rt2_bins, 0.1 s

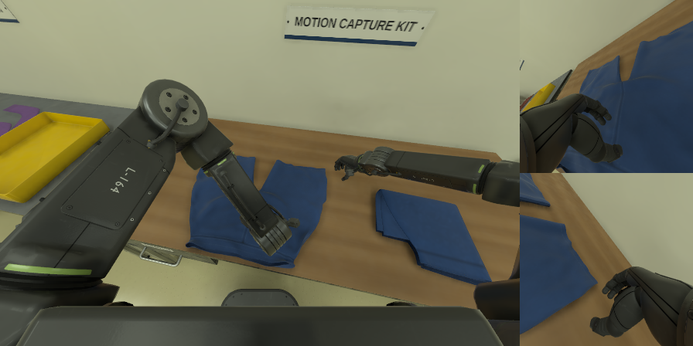R 565 -328 886, 0 0 -100, 99 17 0, 40, tips 13 13 104, 18 66 105, 4 65 105, -10 66 102, -23 67 91. L 351 11 886, 0 0 -100, -88 -48 0, 40, tips 12 -13 105, 20 -65 106, 5 -65 105, -9 -34 55, -18 -33 50. Base. Head 0 52. Camera 130 0 1440, 62 0 -79, 0 -100 0

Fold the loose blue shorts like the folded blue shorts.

0 128 128 128 128 128 128 129 128 128 128 128 128 128 128 128 128 128 128 128 128 128 128 128 128 128 128 128 128 128 128 128 128 128 128 128 128 128 128 128 128 128 128 128 128 120 107 137 128 128
